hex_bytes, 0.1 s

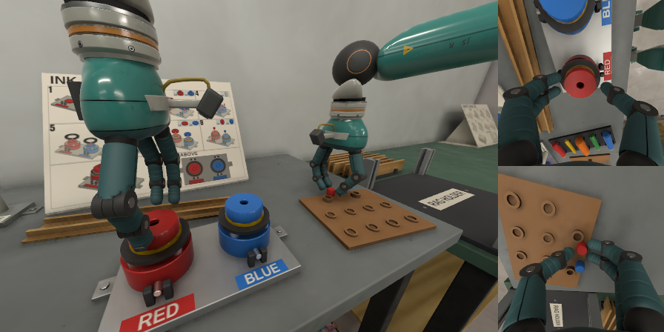R 189 169 336, 1 100 1, -50 0 87, 20, tips 0 -19 145, 12 18 147, -12 18 147. L -108 114 162, -1 100 0, 18 0 -98, 59, tips 0 38 145, 12 -37 146, -12 -39 146. Base. Head -23 20. Camera 208, 0 34 94, 100 0 0

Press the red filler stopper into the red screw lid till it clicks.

800800800800800800D758008008008008008008008008008007FE7A680080080083C80080580D800800800800800800800800800800800
